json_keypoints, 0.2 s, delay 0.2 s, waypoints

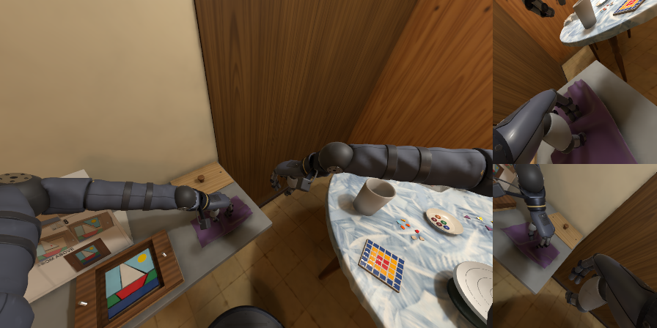R 482 -124 174, 0 0 -100, 70 71 0, 21, tips 15 29 124, 24 64 125, 6 64 125, -10 40 66, -22 39 60. L 475 89 15, 1 -2 -100, -57 82 -2, 28, tips 15 -18 124, 24 -61 126, 6 -61 125, -10 -40 66, -21 -39 59. Base. Camera 132 -1 616, 73 0 -68, -1 -100 0
{"right": {"points": [482.1, -124.0, 294.3, 468.1, -138.6, 174.3, 496.6, -109.6, 174.3], "thumb": [15.3, 28.9, 124.2], "index": [23.8, 64.5, 125.1], "middle": [6.4, 64.5, 125.0], "ring": [-9.8, 40.2, 66.0], "little": [-21.5, 39.3, 59.7]}, "left": {"points": [474.5, 90.6, 135.2, 461.6, 108.4, 14.7, 489.3, 68.9, 15.6], "thumb": [14.7, -18.1, 124.1], "index": [24.2, -61.1, 125.8], "middle": [6.2, -61.4, 125.1], "ring": [-9.9, -40.0, 65.7], "little": [-21.4, -38.9, 59.4]}, "base": [0.0, 0.0, 0.000]}

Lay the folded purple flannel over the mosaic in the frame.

{"right": {"points": [482.9, -124.4, 293.8, 468.2, -138.7, 173.7, 497.5, -109.0, 173.8], "thumb": [15.5, 29.0, 124.2], "index": [23.8, 64.6, 125.1], "middle": [6.4, 65.1, 125.0], "ring": [-9.9, 40.5, 65.1], "little": [-21.3, 39.3, 59.8]}, "left": {"points": [474.3, 90.1, 130.3, 463.0, 106.9, 10.4, 485.8, 74.3, 10.3], "thumb": [15.5, -18.5, 124.2], "index": [23.7, -52.9, 125.2], "middle": [6.2, -53.5, 125.1], "ring": [-9.9, -39.9, 65.7], "little": [-21.3, -39.4, 59.6]}}
